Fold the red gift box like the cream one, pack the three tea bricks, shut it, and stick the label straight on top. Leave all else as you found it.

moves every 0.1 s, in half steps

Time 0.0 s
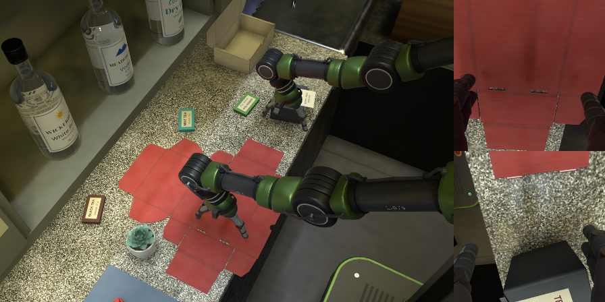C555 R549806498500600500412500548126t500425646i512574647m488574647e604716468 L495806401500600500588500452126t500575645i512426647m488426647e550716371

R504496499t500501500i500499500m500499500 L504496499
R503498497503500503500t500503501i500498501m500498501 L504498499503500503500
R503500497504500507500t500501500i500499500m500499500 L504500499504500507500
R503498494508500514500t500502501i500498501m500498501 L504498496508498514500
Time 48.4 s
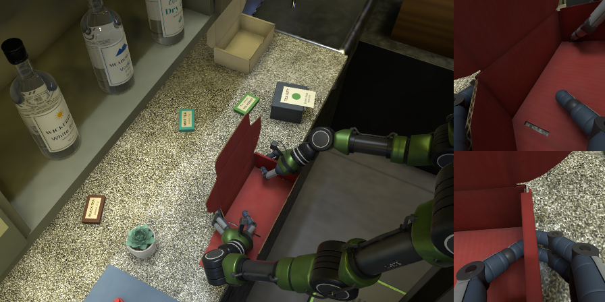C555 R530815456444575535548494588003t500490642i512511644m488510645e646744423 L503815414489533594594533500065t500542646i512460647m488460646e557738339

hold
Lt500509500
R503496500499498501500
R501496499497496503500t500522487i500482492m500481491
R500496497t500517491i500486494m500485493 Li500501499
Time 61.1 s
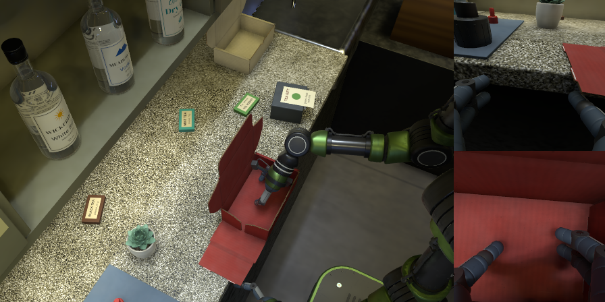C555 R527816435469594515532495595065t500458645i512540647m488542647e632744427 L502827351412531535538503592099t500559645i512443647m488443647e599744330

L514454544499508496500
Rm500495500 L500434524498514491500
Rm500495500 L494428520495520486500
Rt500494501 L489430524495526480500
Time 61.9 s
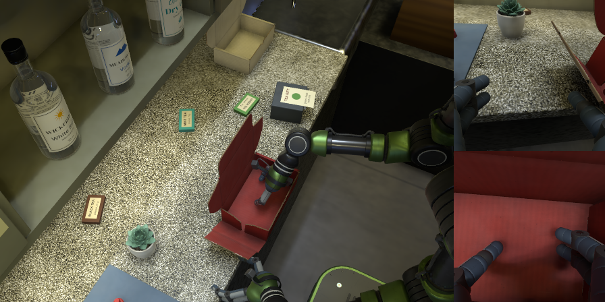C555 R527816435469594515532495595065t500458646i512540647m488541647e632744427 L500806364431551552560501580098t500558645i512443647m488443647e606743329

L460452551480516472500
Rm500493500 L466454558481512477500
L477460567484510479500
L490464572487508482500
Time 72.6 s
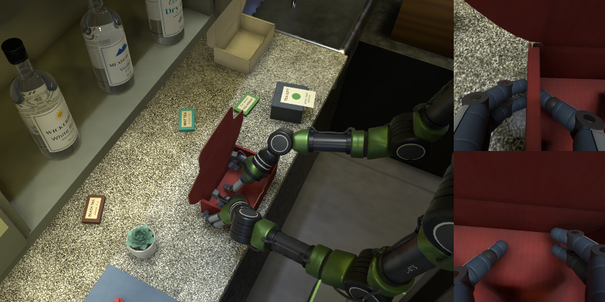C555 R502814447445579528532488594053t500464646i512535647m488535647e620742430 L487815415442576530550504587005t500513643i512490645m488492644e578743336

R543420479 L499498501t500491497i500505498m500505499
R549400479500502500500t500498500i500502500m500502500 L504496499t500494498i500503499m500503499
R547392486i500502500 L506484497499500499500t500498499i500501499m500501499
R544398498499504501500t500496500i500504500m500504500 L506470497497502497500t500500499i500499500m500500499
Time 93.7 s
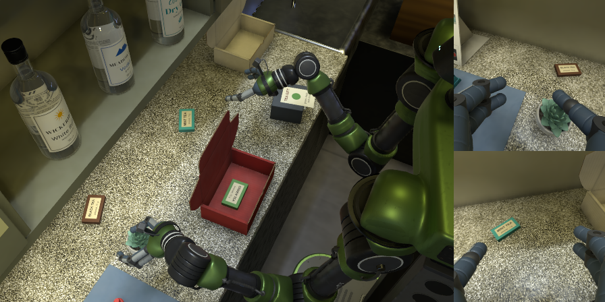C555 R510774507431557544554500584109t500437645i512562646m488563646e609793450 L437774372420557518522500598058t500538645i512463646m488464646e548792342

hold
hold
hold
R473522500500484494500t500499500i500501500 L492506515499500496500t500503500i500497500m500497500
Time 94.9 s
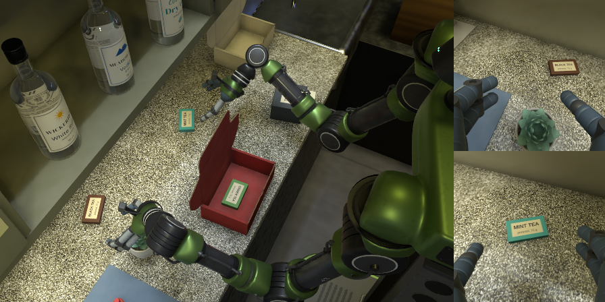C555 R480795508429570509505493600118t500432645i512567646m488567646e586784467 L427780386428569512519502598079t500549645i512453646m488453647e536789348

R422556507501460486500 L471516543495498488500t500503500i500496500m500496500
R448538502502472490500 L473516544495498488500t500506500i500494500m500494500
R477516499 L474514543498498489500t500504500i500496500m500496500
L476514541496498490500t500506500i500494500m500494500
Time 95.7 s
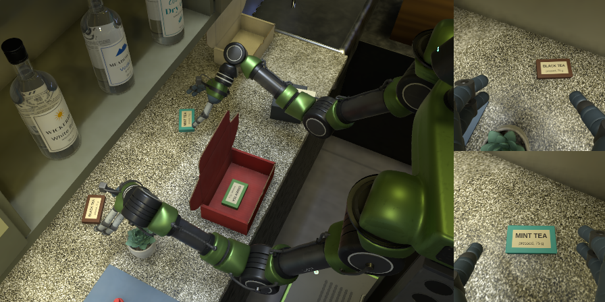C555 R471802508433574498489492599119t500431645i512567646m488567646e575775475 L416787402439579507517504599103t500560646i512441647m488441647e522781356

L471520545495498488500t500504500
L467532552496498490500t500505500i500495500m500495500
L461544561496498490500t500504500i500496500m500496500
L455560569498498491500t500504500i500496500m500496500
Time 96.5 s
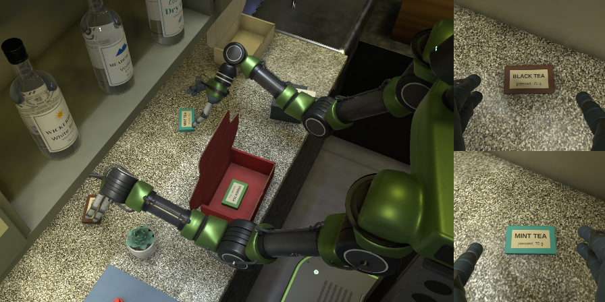C555 R471802508433574498489492599119t500431645i512567646m488567646e575775474 L404802421447585502515506599119t500569645i512433647m488433647e509769367

hold
hold
hold
hold
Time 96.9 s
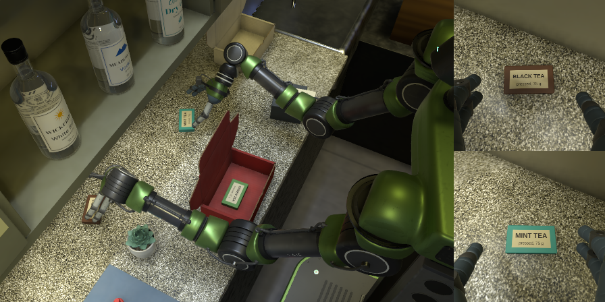C555 R472802508433574498489492599119t500431645i512567646m488567646e575775474 L404802420447585503515506599119t500569645i512432647m488433647e509769367

R501498499 L503498497
R504496499
hold
hold
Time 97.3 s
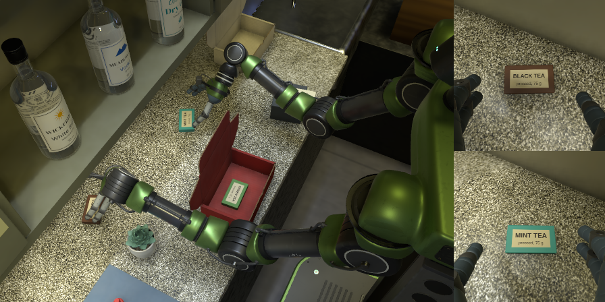C555 R472801508433574498489492599119t500431645i512567646m488567646e575776474 L404802420447585503515506599119t500569645i512432647m488433647e510770367

hold
hold
R482528498t500501500i500498500m500499500 L480526499t500497501i500502501m500501501
R463554496t500502501 L460552501t500493502i500505501m500504501
R461566495t500505501i500496501m500495501 L456564502t500499500i500501500m500500499
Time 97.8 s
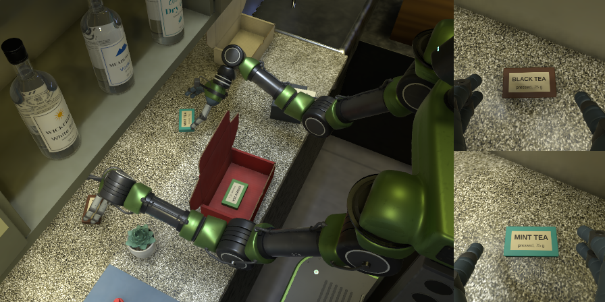C555 R470804508433574498489492599117t500432645i512566646m488567646e573774475 L402804420447585503515506599117t500567646i512433647m488433647e507767368

R469558496t500504500i500496500 L464556503t500497500i500502500m500502500
R485542498t500502501i500497501m500497501 L483542499t500500499i500501499m500501499
R496528498t500506501i500494501m500495501 L496530498i500500499m500501500
R504514499t500504500i500495500m500496500 L503516497t500496501i500503501m500504501
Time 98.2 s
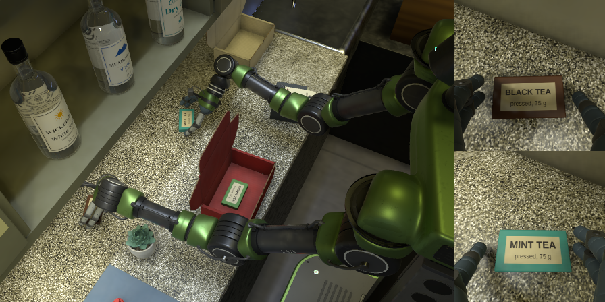C555 R464815508433574498489493599108t500437646i512562647m488562647e571773475 L396815421447585503515506599111t500564646i512436647m488436647e504763368

R504506499t500506499i500492499m500493499 Lt500494500i500506500m500506500
Rt500507499i500497499m500497499 L501502499t500497500i500501500m500499500
R501502499i500496500m500494500 Lt500498500i500502500m500502500
R501502499i500495500m500502500 L501500499t500499499i500502499m500502499
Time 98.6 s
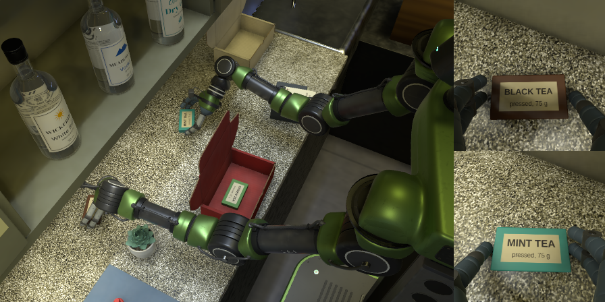C555 R465816508433574498489492599093t500445646i512555646m488556647e571773475 L396816421447585503515506599104t500560646i512439647m488438647e503763369

Rt500508500i500490500 L503500500t500491499i500510499m500510499
R501500499t500501500i500499500m500499500 L504500499t500490499i500511499m500510499
R501498499t500504500i500499500m500494500 Lt500489500i500512500m500512500
R503484500t500507501i500497501m500489501 L504484499t500499500i500501500m500502500
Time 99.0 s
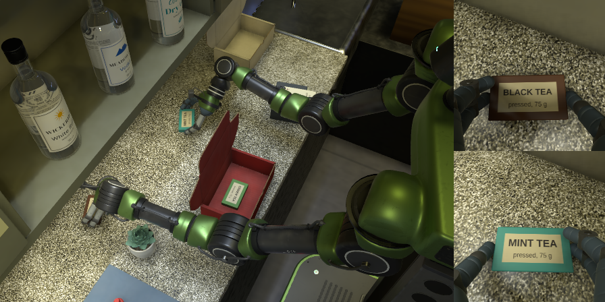C555 R465816508433574498489492599088t500448646i512550647m488558646e571773475 L396817421447585503515506599089t500553645i512449646m488445646e504763369

R507464499t500510500i500494501m500489501 L507462499t500495501i500501501m500507501
R521434499t500510500 L520432498t500490501i500505501m500510501
R537412499t500512500i500494500m500486501 L537410496t500488500m500511501
R548400499m500485500 L551398494t500488500i500508500m500513501
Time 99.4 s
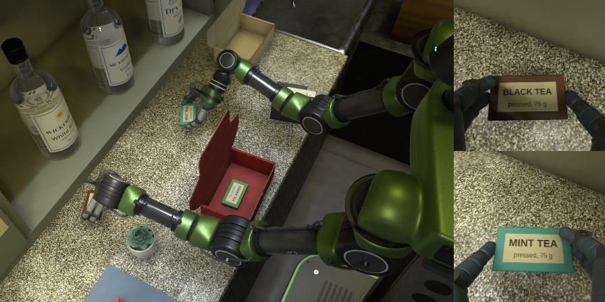C555 R467807508433574499489492599083t500451646i512544647m488557646e573774475 L399807421447585503515506599087t500552646i512451647m488445646e506766368

R554398499t500511499i500496499m500484500 L556394490
R558410498500506503500 L559402484503502506500
R560424497500514506500 L562410476505506514500
R564442496500526508500 L569420466509510524500
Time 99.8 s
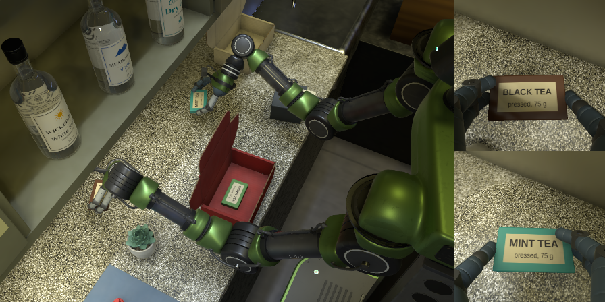C555 R476792508432573500492492599080t500451645i512540647m488558646e578778474 L408791419445583504516505599087t500552646i512451647m488445646e512772366

R567452493498532513500 L574426456511512530500
R570462493498536513500 L577432451513514535500
R571466492499538514500 L579434450514514536500
R571468492499538514500 L579436450514516536500
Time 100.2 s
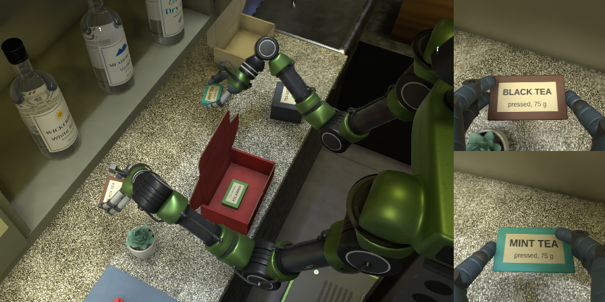C555 R489783507428568516515493599080t500451645i512540647m488558646e589786466 L422776411429569516524502597087t500552646i512451647m488445646e526783358

R570470493498538515500 L576438449514516536500
R571470495498538515500 L576438449514516536500
R571470495499538514500 L576438449514514536500
R570468493499538514500 L577436451514514536500
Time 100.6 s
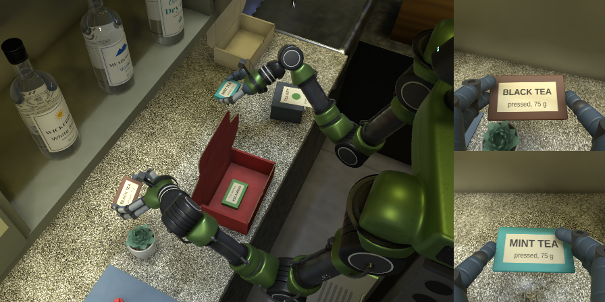C555 R502777507428562533539497592080t500452645i512540647m488558646e601791457 L436764402418549529533500594087t500552646i512451647m488445646e541790350

R565470494499536514500 L573440452513514535500
R547478495500524508500 L551458467
L525480483504504510500
hold
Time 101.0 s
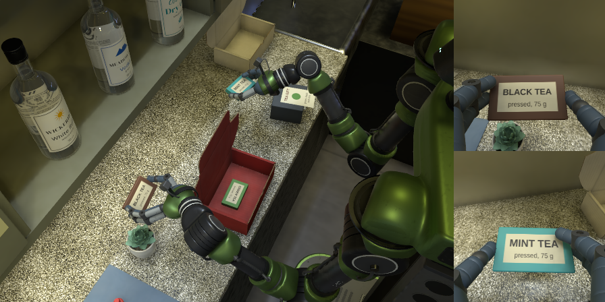C555 R511773506431557544553500585080t500452645i512540647m488558646e609794450 L446756396414535536539500592087t500552646i512451647m488445646e551793345

L499500501
hold
B499500500
B491499503
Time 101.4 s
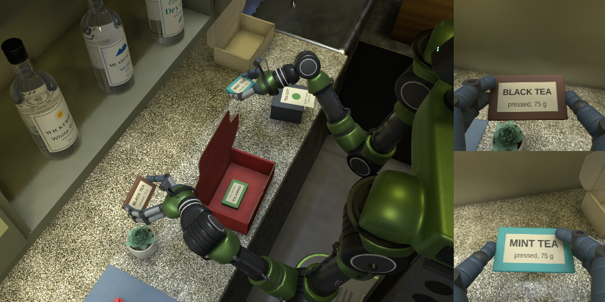C555 R511773507431558544554500584080t500452645i512540647m488558646e609794450 L445756396414535536539500592087t500552646i512451647m488445646e551793345

B477496507
B462494511
R514492495500500503500 B452492513
B448491515
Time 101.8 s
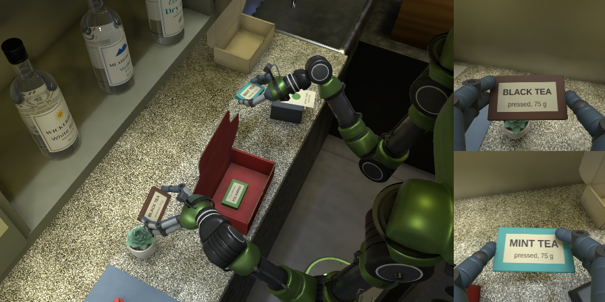C555 R521774499430558542551500586080t500452645i512540647m488558646e621794445 L459756387413535534536500593087t500552646i512451647m488445646e566793339

B451492514
L494502503500500500500 B459494512
L488506505 B472495508
B488498504
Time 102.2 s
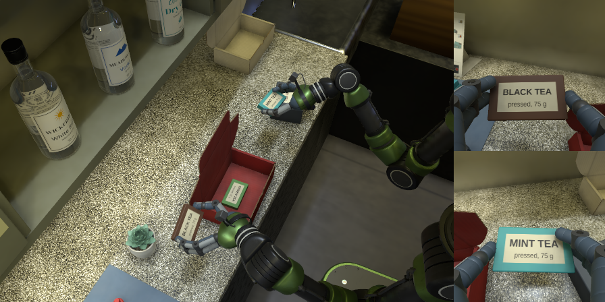C555 R536773489428557539548500588080t500452645i512540647m488558646e636794440 L478755375411534531533500595087t500552646i512451647m488445646e585793332

hold
hold
hold
R506496497
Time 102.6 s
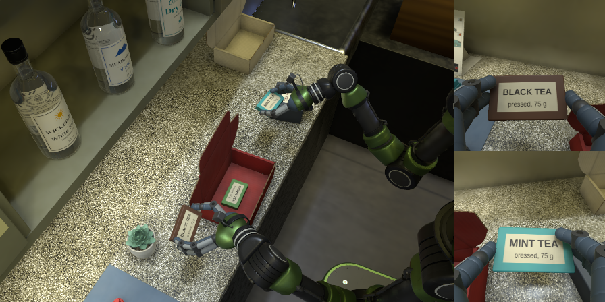C555 R534774490428558539548500588080t500452645i512540647m488558646e636794440 L476757375411535530532500595087t500552646i512451647m488445646e585793331

hold
hold
hold
hold
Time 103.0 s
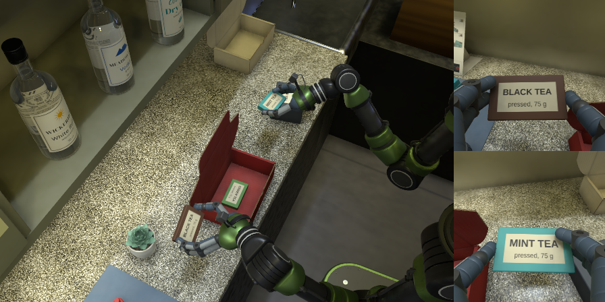C555 R535773489428557539548500588080t500452645i512540647m488558646e637794439 L477756375411534531532500595087t500552646i512451647m488445646e586793331

hold
hold
hold
hold
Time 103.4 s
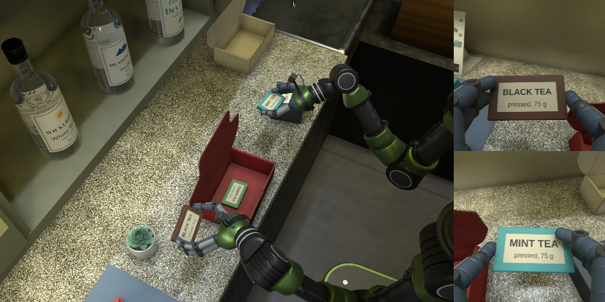C555 R535773489428557539548500588080t500452645i512540647m488558646e637794439 L477756375411534531532500595087t500552646i512451647m488445646e586793331

hold
R501500499e503492497 L501500499e504492499
Re507486493 Le510486499
R501500499e510478491 Le517480498
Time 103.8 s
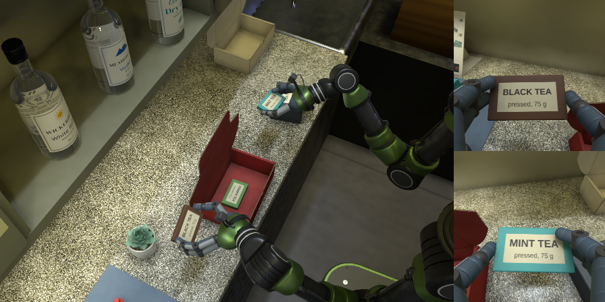C555 R535773489428557539548500588080t500452645i512540647m488558646e637793439 L477756375411534531533500595087t500552646i512451647m488445646e586792331

Re513474488 Le520474498
Re515468486 L503500500e524468497
Re519462485 Le526464495
Re521458484 Le527458497
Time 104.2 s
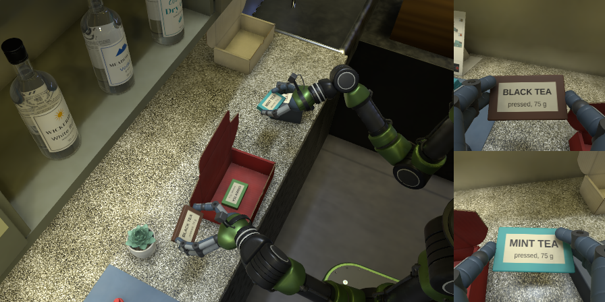C555 R535774489428557539548500588080t500452645i512540647m488558646e640787436 L477756375411534530532500595087t500552646i512451647m488445646e591787331

Re521454484 Le529456496
Re519452485 Le529454496
Re519452485 Le526452495
Re516452485 Le524452497
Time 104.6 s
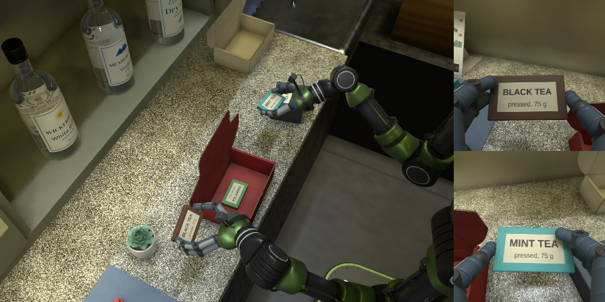C555 R535774489428557539548500588080t500452645i512540647m488558646e644779434 L477756375411534531532500595087t500552646i512451647m488445646e596779330

Re515452486 Le521452497
Re513452488 Le521452497
Re512454489 Le519454497
Re510458491 L501498499e514458498
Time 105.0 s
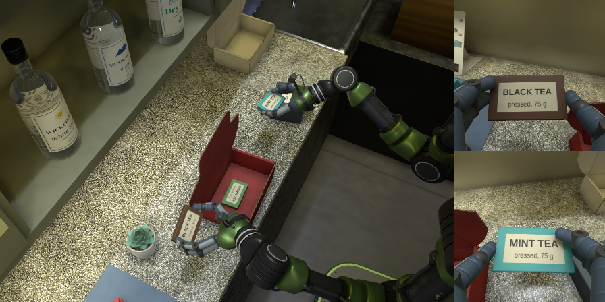C555 R535774489428557539548500588080t500452645i512540647m488558646e646770431 L477756375411534531532500595087t500552646i512451647m488445646e600770329

R503498500e507464493 Le511464498
R503496500e506470495 L503496497e510470499
Re503476497 Le507476499
hold
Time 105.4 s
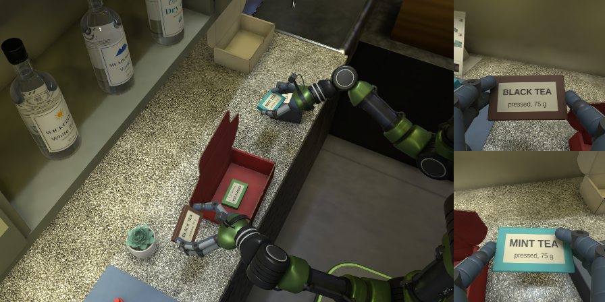C555 R535774490428557539548500588080t500452645i512540647m488558646e648764430 L477756375411534531532500595087t500552646i512451647m488445646e602764329

hold
hold
hold
R503510468499492487500 L523516534493502490500
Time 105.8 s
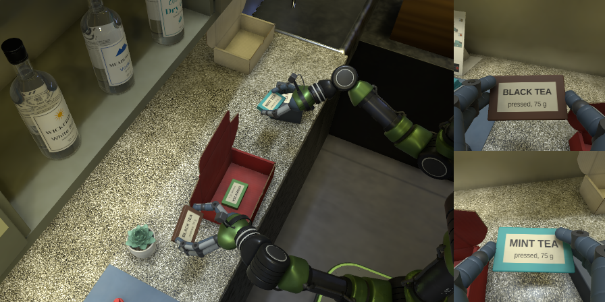C555 R535774489428557539548500588080t500452645i512540647m488558646e648764430 L477756375411534531532500595087t500552646i512451647m488445646e602764329

R501526436497484473500 L542534567488506478500
R501536415497478464500t500510500m500482501 L557548589484508471500
R501536415497478464500 L560550592483508470500
R501524442498484474500 L561552593482508468500
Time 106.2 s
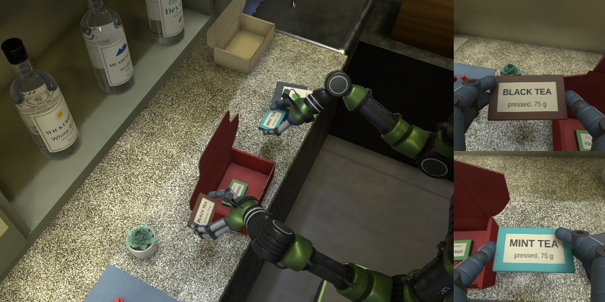C555 R535780477436570531537493593080t500452645i512540647m488558646e647764431 L485764389419550530536503593087t500552646i512451647m488445646e602764329

R501510472 L560552595482508468500
L558550593482508468500
R503498497 L558552593483510470500
L560552595484510468500
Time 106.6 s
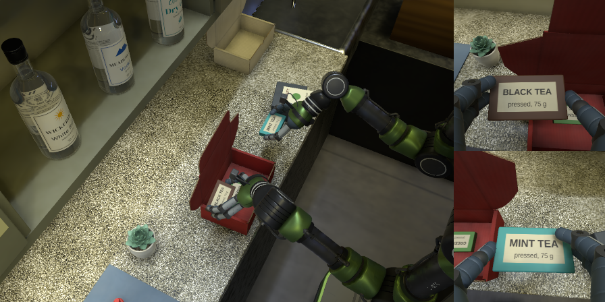C555 R535781473439574528533492594080t500451645i512540647m488558646e646764431 L497776408434570526542506590087t500552646i512451647m488445646e597763333

L558552593484508468500
L553552593483508470500
L543556591484508471500
L522566586
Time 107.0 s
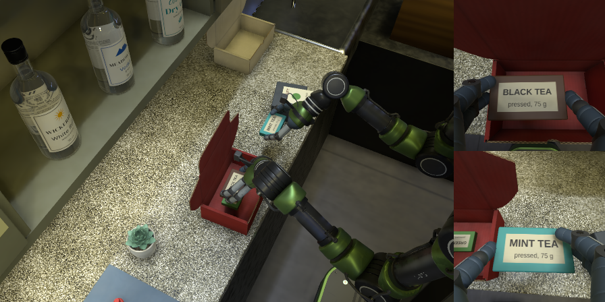C555 R535781473439574528533492594080t500451645i512540647m488558646e646764431 L506787425449583521547507588087t500552646i512451647m488445646e589762341

L502578577
R501498499 L494594549500502497500
L495602524
L498592504500500500500
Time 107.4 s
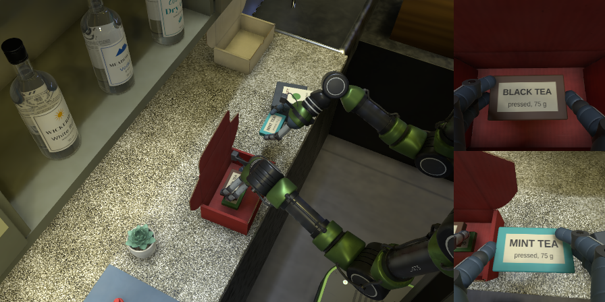C555 R535781473439574528533492594080t500451645i512540647m488558646e646764431 L505802434452585521548506587087t500552646i512451647m488445646e586760346

L501570499t500491500i500506500m500510501
L500538497t500497500i500502500m500503500
Lt500501500i500499500m500499500
Lt500502500i500497500m500498500
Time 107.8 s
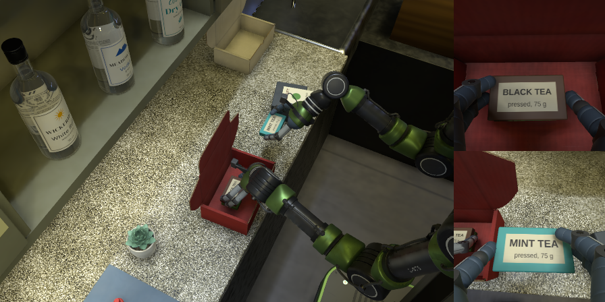C555 R535781473439574528533492594080t500451645i512540647m488558646e646764431 L505811434451585520548507587089t500553645i512450647m488444646e586760346

L501498499t500503500i500496500m500497500
Lt500504500i500495500m500496500
Lt500509500i500490500m500492500
Lt500508500i500491500m500495500
